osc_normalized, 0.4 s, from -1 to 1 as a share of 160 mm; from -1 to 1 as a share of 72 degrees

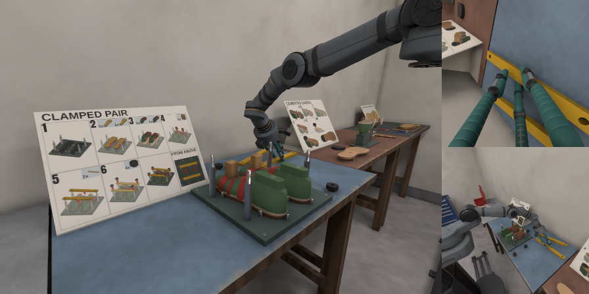R 698 -228 24, 5 -66 -75, -89 31 -33, 33. Base. Camera 147 557 311, 76 -60 -26, -62 -79 0

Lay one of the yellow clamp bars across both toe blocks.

[-0.014, 0.051, 0.332, 0.000, 0.000, 0.000, 0.66, 0.000, 0.000, 0.000]
